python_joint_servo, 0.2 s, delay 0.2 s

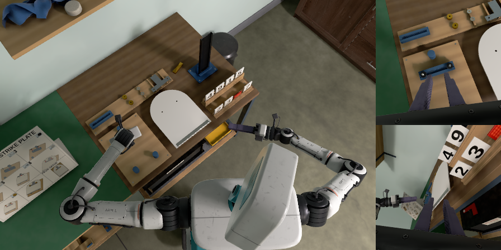R joints 43 54 -76 99 -20 25 -30, 465 -47 104, 29 93 -22, 12 -27 -96, 24. L joints 38 90 -47 122 -114 72 64, 417 457 134, 33 17 -93, 47 -88 0, 30. Torso joints 331. Base. Camera -6 170 1388, 35 0 -94, -3 -100 -1
right.servo_j([0.750, 0.941, -1.329, 1.730, -0.345, 0.440, -0.528])
right.gripper.move(0.024)
left.servo_j([0.670, 1.579, -0.819, 2.125, -1.989, 1.257, 1.115])
left.gripper.move(0.030)
torso.move(0.331)
base.move(0.000, 0.000, 0.000)

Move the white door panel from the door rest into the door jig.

right.servo_j([0.618, 0.603, -1.256, 1.376, -0.254, 0.643, -0.649])
